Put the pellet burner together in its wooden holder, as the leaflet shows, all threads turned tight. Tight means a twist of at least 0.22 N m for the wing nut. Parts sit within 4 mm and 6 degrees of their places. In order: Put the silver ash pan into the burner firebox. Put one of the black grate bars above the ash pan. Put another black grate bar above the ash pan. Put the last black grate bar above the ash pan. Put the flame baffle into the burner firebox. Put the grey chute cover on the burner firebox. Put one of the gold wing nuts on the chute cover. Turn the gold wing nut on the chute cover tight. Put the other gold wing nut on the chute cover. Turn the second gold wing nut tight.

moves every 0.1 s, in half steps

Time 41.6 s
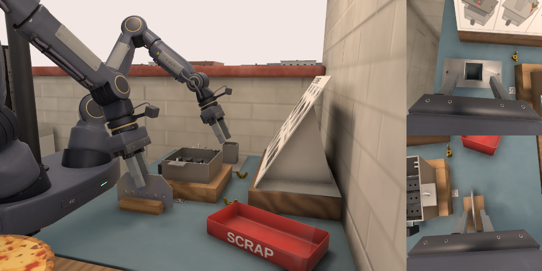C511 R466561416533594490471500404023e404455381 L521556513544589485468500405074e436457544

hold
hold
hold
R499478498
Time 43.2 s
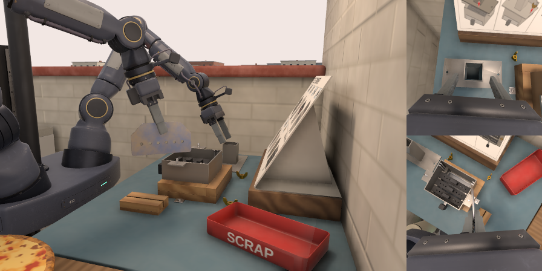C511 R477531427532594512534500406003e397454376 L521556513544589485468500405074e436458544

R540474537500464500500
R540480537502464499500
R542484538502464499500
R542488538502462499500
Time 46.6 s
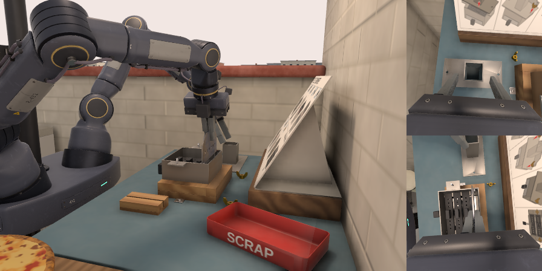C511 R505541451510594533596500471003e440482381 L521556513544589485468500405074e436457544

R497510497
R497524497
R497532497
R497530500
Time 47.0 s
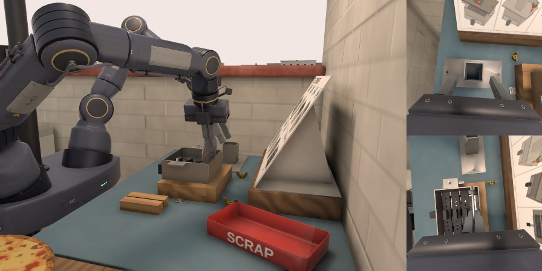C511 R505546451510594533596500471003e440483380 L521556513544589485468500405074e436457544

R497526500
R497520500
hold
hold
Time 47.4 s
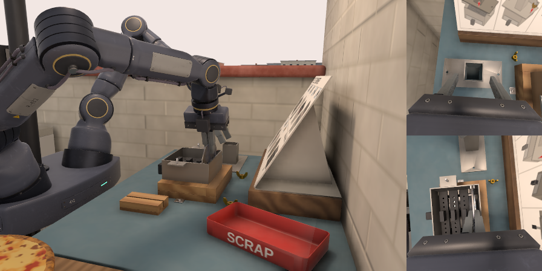C511 R505550451510594533596500471003e441485380 L521556513544589485468500405074e436457544

R497498500
hold
R497500500500500500512
hold
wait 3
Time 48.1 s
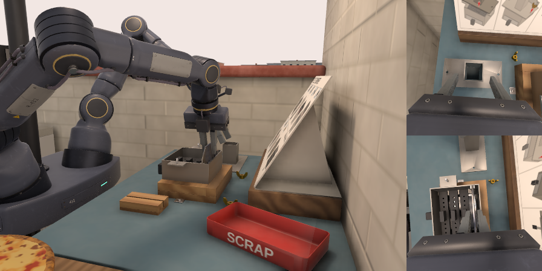C511 R505551451510594533596500471015e441485380 L521556513544589485468500405074e436457544

hold
R499492498 L500500500
R499468498 L510518497500496500500
R494444492 L519538495500492497500
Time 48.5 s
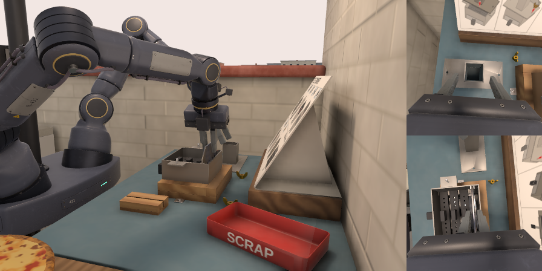C511 R505548451510594533596500471015e441484380 L522557513544589485469500405074e438458544

R480442462503502497500 L522546492
R465456428507506497500 L518540493500498500460
R454472406509506498500 L515530493500500500460
R451486401509506498500 L509522495500500500460
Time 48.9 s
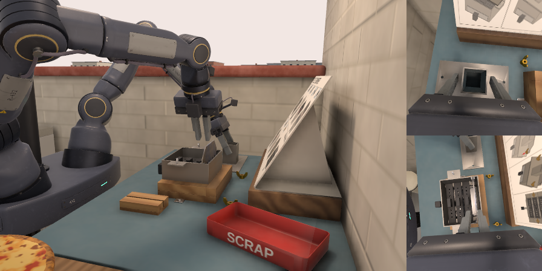C511 R499539439513592536595499468015e430479369 L527566512545588486471500404074e446462543

R452494403509506498500 L504510499
R454498409510506497500 L502502499500500500460
R461498423510506497500e429492454 L499498498502500499460
R471500439509506498500e445502464 L497498500502500499490
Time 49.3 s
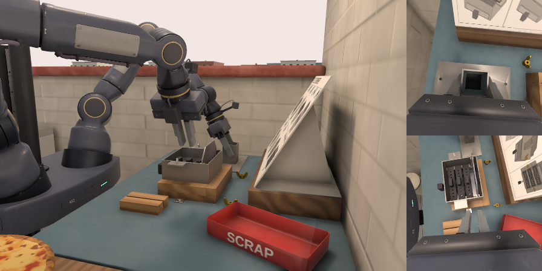C511 R490538419517589542593499463015e412476356 L528568512545588486471500404050e448463542

R485498469e475508479 L497498500500500500490
Re494508489 L498498501500500500490
R498498501500500500500
hold
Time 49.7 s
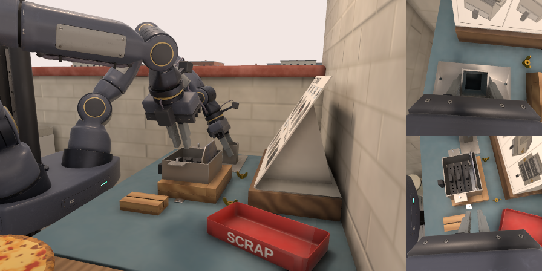C511 R488538415518588543592500462015e409477353 L528568512545588487471500404050e448463542

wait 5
R498500501
hold
hold
hold
L499476498
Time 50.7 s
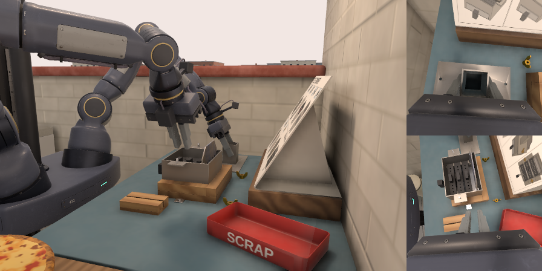C511 R489538416518588543592500462015e409477353 L528568512545588487471500404050e448463542

R497498500 L499452498
L497418493
L487396487
L481386474
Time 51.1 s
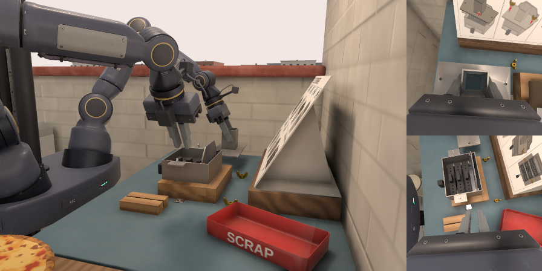C511 R488538416518588543592500462015e409477353 L526551510544589487471500404050e440459543

L477390462500500497500
L468398448
L461404436
L454418427
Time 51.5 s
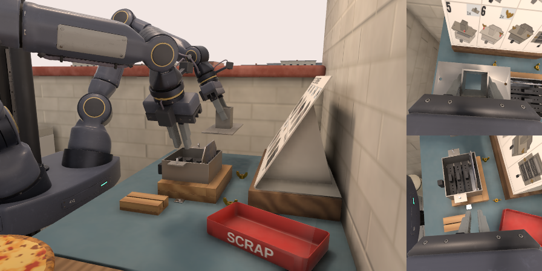C511 R488538416518588543592500462015e409477353 L520532499545589487471500404050e428453539

L449432421
L444446412
L441458409
L440474407
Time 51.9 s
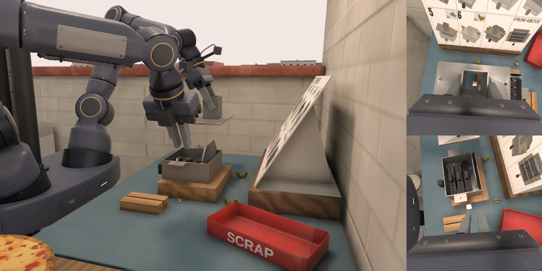C511 R488538416518588543592500462015e409477353 L508523480545588487472501404050e423450537

L437486404
L439504405
L441520409
L448542424
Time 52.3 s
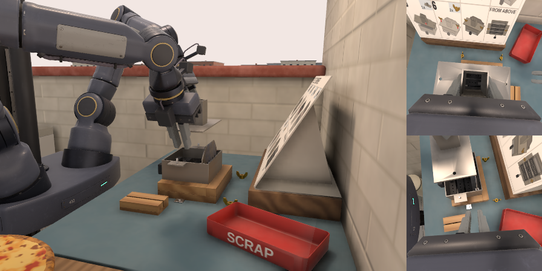C511 R488538415518588543592500462015e409477353 L496526461545588487471501404050e429451533

L459554440
L474556465
L487546487
L494524499
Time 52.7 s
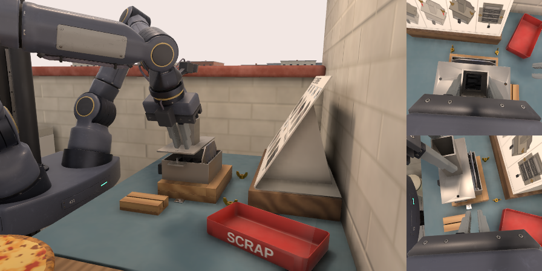C511 R488538415518588543592500462015e409477353 L492538454545588487471500404050e439453528

L497504503
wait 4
L498494501
hold
hold
hold
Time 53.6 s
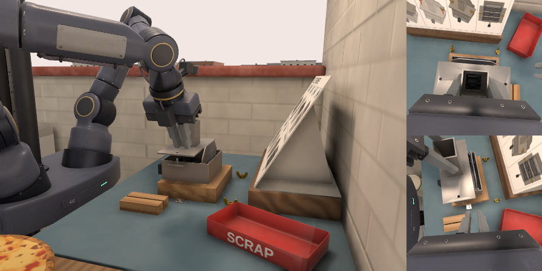C511 R488538415518588543592500462015e409477353 L492538454545588487471500404050e439453527

L498500504
L497508505
L497512505
L497510503
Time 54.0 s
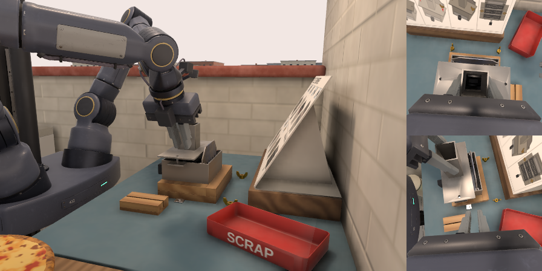C511 R488538415518588543592500462015e409477353 L492541455545588487471500404050e440453527

L497508500
L496508501
L497508503
L497506503
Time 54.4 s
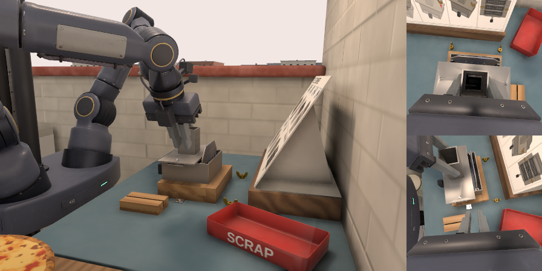C511 R488538415518588543592500462015e409477353 L492544455545588487471500404050e442454526

L497500500
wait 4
L498500501500502500512
hold
L498500501500500500500
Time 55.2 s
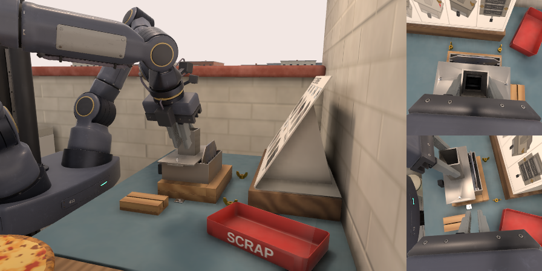C511 R488538415518588543592500462015e409477353 L492545454545588486471500404051e442454526

hold
hold
hold
R505500503500508500516 L497484503
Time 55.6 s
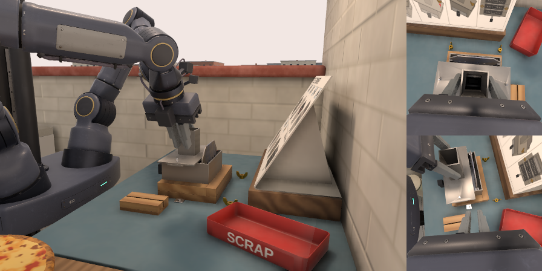C511 R489538415518588543592500461015e409477353 L492545454545588486471500404062e442454526

R518506506497522500500 L497456503
R526510507496534501500 L507430505
R529512507497536503500 L521420514501502504500
R529512507497538503500 L546438525502502509478
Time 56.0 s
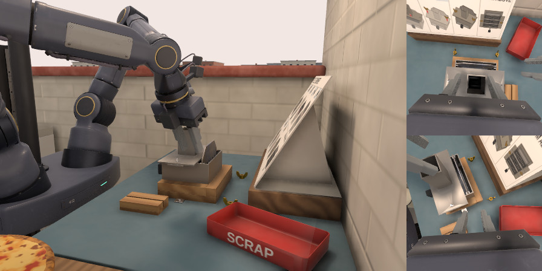C511 R494541417526589536581500441031e411474357 L496530456543589486470500405062e436452530

R528512506497536503500 L571480537504504512500
R528514506497536503500 L587520543504504512500
R528516506497536503500 L588542545504504512500
R525516505497536503500 L582558541503504510500
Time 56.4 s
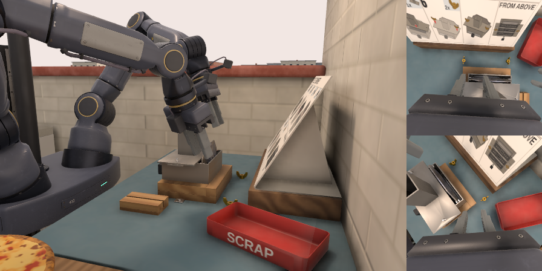C511 R501544418532591526562500422031e416471363 L514535465534593488467500406040e445457531

R524516504497536503500 L573570536503504510500
R524516504497536503500 L561580530504504512500
R523518502498536501500 L546586522506504511500
R520520502498536501500 L531582513505502509500
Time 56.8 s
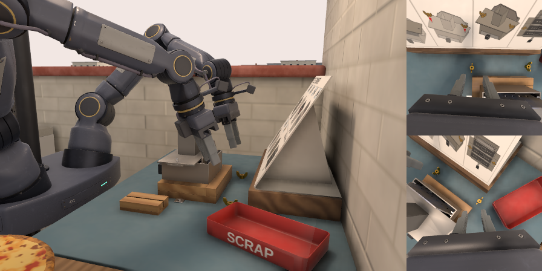C511 R506548419536592517542500409031e420470370 L525551471526596490465500407040e459466530

R518522503498536504500 L517570505502502506500
R518522503498536504500 L506546501
R516524500500536503500 L503520500500500500500
R513526500500536503500
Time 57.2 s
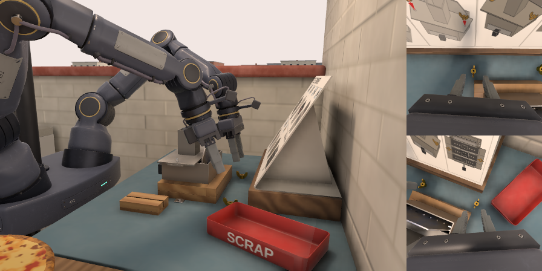C511 R510553419536593506517500401031e426469377 L528562471523597491464500407040e466472529

R510528500498538504500 L497498500
R509528498500532503500
R507532499500524503500
R506526498500514500500
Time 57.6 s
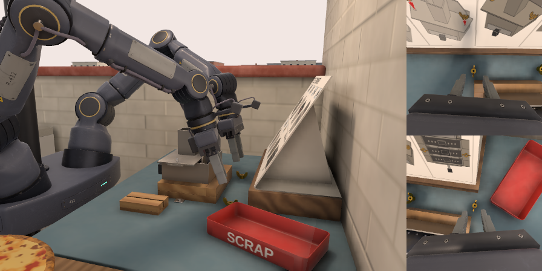C511 R512561419534594497492500400031e431471383 L528562471523597491464500407040e465472529

R502512499500506500500
hold
R497498500
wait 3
L497498497
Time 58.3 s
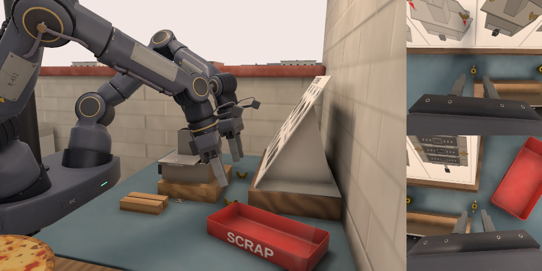C511 R513561419534594497491500400031e432472384 L528562471523597491464500407040e465472529

hold
hold
hold
R506522498
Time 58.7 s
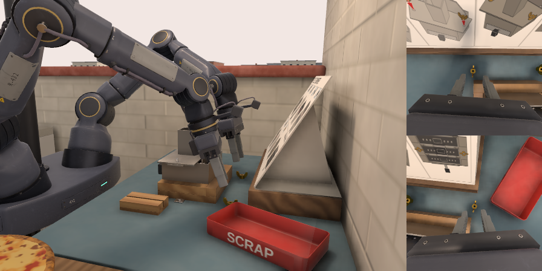C511 R513562419534594497491500400031e432472384 L528562471523597491464500407040e466472528

R515546496500498500500
R517556496
R514544499499500498469
R510534500
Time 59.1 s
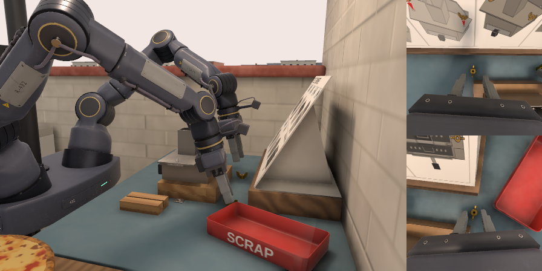C511 R517572418534594497491500400031e438477385 L528562471523597491464500407040e466472528

R507524499
R503514497
hold
hold
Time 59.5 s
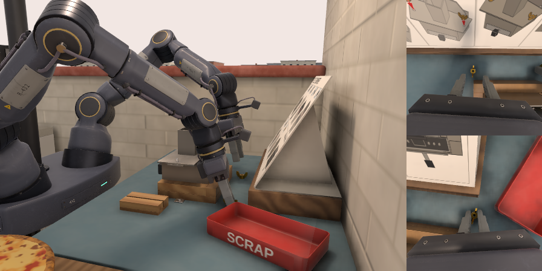C511 R517575418534594497491499400014e440479385 L528562471523597491464500407040e466472528

R498498501
hold
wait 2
R497478500500496500500
R496454501500492500500
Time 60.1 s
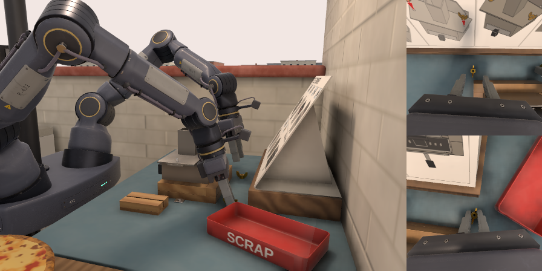C511 R518574418534594497492499400014e439479385 L528562471523597491464500407040e466472528

R491430502500486500500
R484416505500480500500
R468406511500478500500
R451408516500478500500
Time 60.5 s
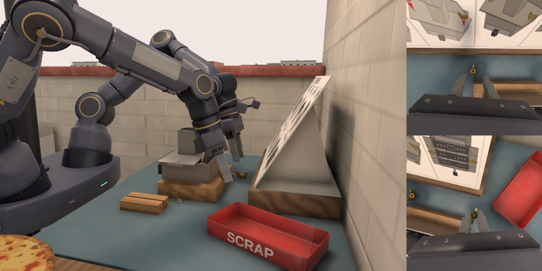C511 R514557419535594501505499400014e432472381 L528562471523597491464500407040e466472528

R435420525500478500500
R422434527500478500500
R412452531500478500500
R403468533501478502500
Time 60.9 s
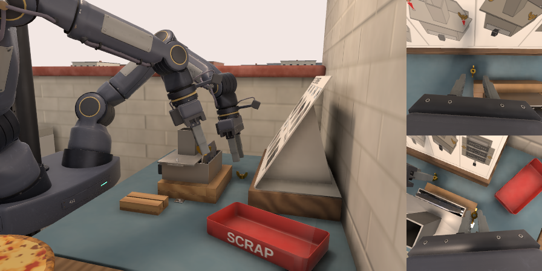C511 R499543425535594507521499402014e418463378 L528562471523597491464500407040e466472528

R401486534500478503500
R412504531498480501500
R438520522500482500500
R463528512501486502500
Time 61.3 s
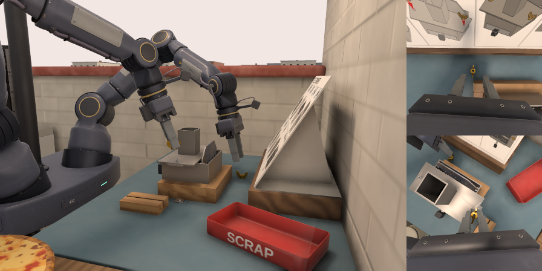C511 R481543431533594511535498407014e407458377 L528561471523597491464500407040e466472528

R482522507501492502500
hold
hold
hold
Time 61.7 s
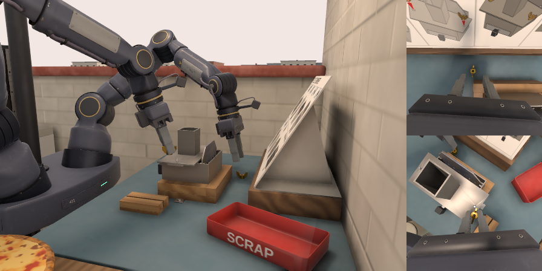C511 R479546432532594513539499408014e408458376 L528562471523597491464500407040e466472528

R510502502
R518506506
R519508508
R515508506
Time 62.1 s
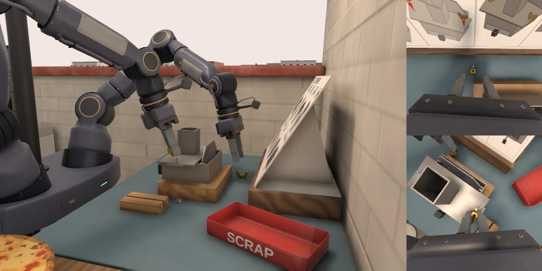C511 R483547433532594513539499408014e411460377 L528562471523597491464500407040e466472528

R508506504
R501504502
R500504500
R497506500
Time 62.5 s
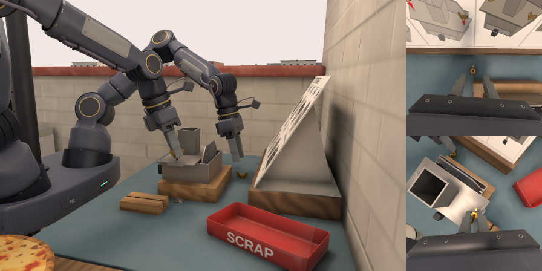C511 R484548433532594513539499408014e413461377 L528561471523597491464500407040e466472528

R497508500
R497508500
R497506500
R497504500500502500500
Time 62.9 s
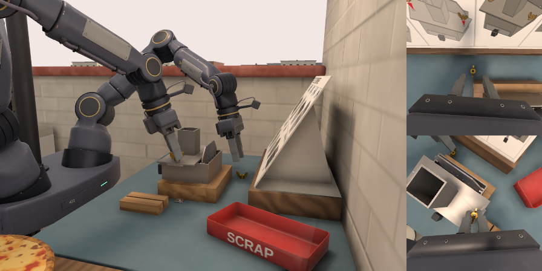C511 R484550433532594513539499408014e414461377 L528561471523597491464500407040e466472528

R497504500500516500500
R497504500500530500500
R497504500501536502500
R497502500501536502500
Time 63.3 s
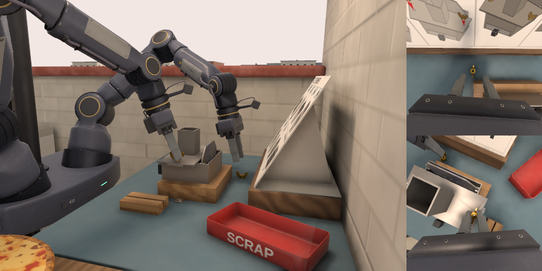C511 R484550433534594506519499402014e414459381 L528562471523597491464500407040e466472528

R497500500500522500500
R497496500500508500500
hold
hold
R497496500500502500530
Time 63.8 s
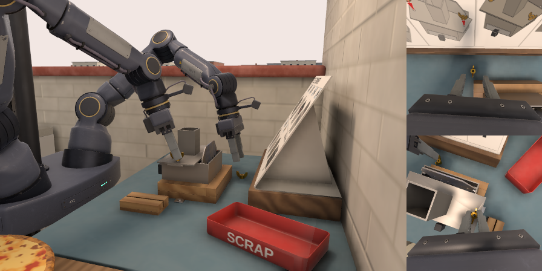C511 R484550433535594504512499401014e414458383 L528562471523597491464500407040e466472528

hold
hold
hold
hold
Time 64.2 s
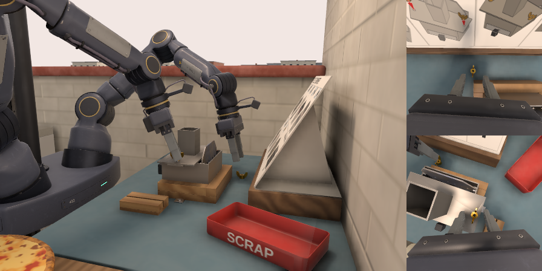C511 R484549433535594503512499401044e414458383 L528561471523597491464500407040e466472528

hold
R497500500499500508500
R497500500498500520500
R497500500497502528500
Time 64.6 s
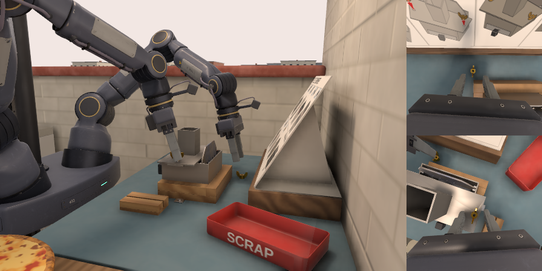C511 R484550433526597502511499401044e416460382 L528561471523597491464500407040e466472528

R496500501497502531500
R496500501498502532500
R494500499498502532500
R493500495499502524500
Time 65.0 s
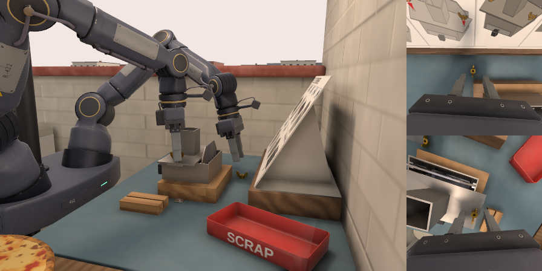C511 R483550433503600501510500400044e425465384 L528562471523597491464500407040e466472528

R493500488499500511500
R501500486
R518500493
R529500494
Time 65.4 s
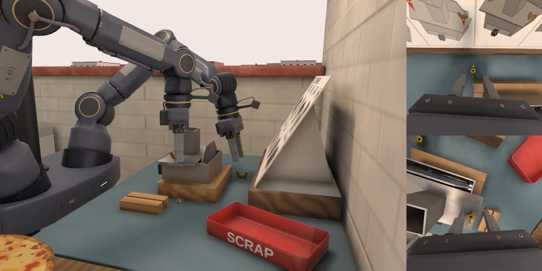C511 R486550431500600500510500401044e427467384 L528561471523597491464500407040e466472528

R531500488
R524498475
R512500467
R497500464
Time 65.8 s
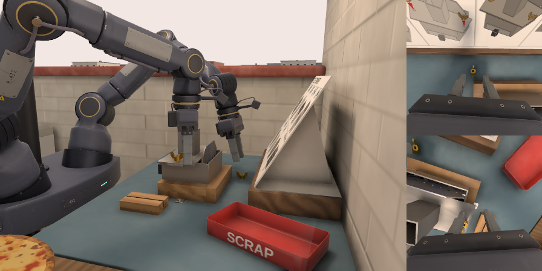C511 R490550427500600500510500401045e429469383 L528562471523597491464500407040e466472528

R484500467
R467498472
R453498484
R448498499
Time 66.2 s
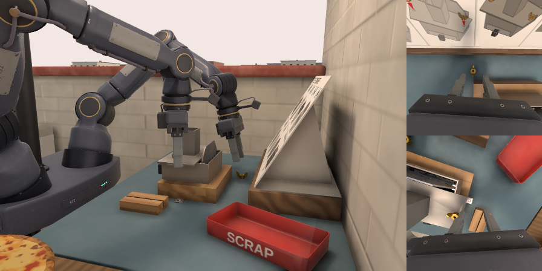C511 R485550422501600500510500400044e423466379 L528562471523597491464500407040e466472528

R453498512
R469498525
R484500534
R498500535
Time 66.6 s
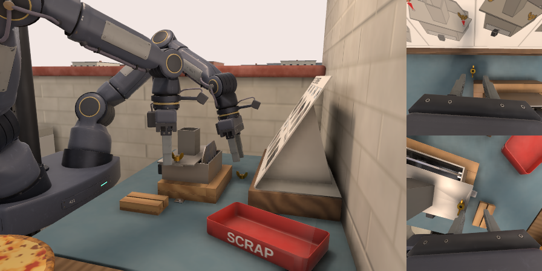C511 R478550426501600500510500400044e420464380 L528562471523597491464500407040e466472528

R511500535
R527498527
R544500516
R550500501
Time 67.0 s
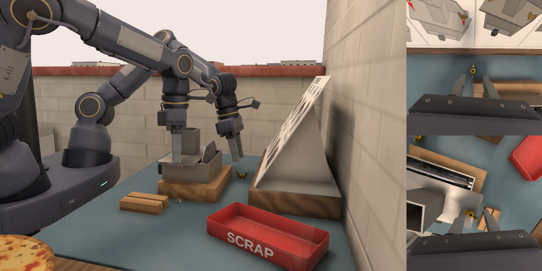C511 R483550431500600500510500401044e426466383 L528561471523597491464500407040e466472528

R544500487
R527498476
R511498466
R498498463
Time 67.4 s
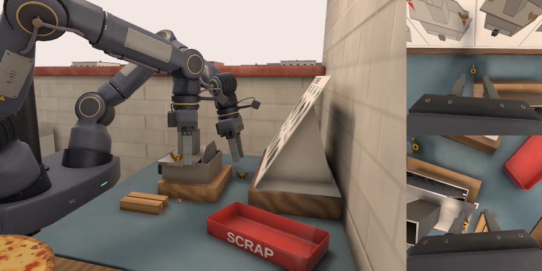C511 R490550427500600500510500401045e429469383 L528562471523597491464500407040e466472528

R485498463
R467500472
R452500482
R448498499
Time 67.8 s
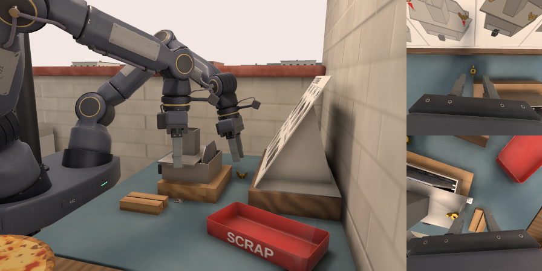C511 R485551422501600500510500400044e423466379 L528562471523597491464500407040e466472528

R455498511
R469498525e492488512
R482500535e505494519
R497500538
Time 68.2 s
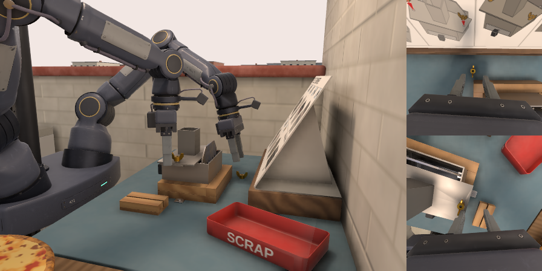C511 R478551426501600500510500400044e420463380 L528562471523597491464500407040e466472528

R511500535
R529498526
R545498515
R548498502
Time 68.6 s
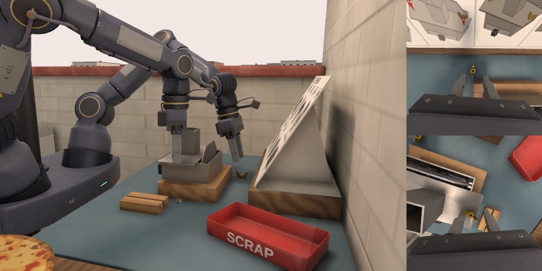C511 R485550431500600500510500401044e426466384 L528561471523597491464500407040e466472528

R541500487
R525500474
R512500464
R498500463
